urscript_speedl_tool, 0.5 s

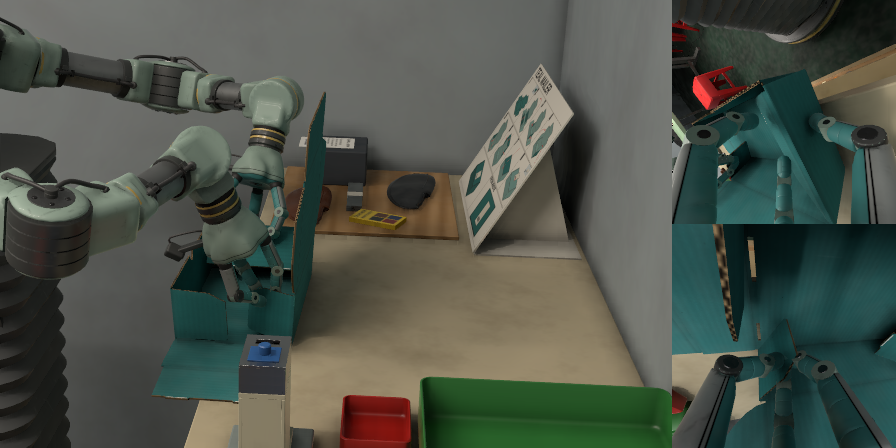R -85 644 1475, 37 91 17, 46 -34 82, 0, tips 0 -8 141, 3 3 147, -6 3 147. L -130 637 1705, -19 84 -51, -1 52 86, 64, tips 0 40 146, 35 -20 146, -34 -19 147. Base. Camera 707, 1 34 94, 100 -3 0

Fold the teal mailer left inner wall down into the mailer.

speedl(in_tool([0.000, 0.000, 0.000, 0.00, 0.00, 0.00]), a=5) # right
rq_move(189) # right
set_thumb([0.000, 0.000, 0.000]) # right
set_index([0.000, 0.000, 0.000]) # right
set_middle([0.000, 0.000, 0.000]) # right
speedl(in_tool([-0.017, 0.005, 0.034, -0.62, -0.20, 0.05]), a=5) # left
rq_move(140) # left
set_thumb([0.000, 0.000, 0.000]) # left
set_index([0.000, 0.000, 0.000]) # left
set_middle([0.000, 0.000, 0.000]) # left
set_base([0.000, 0.000, 0.000])
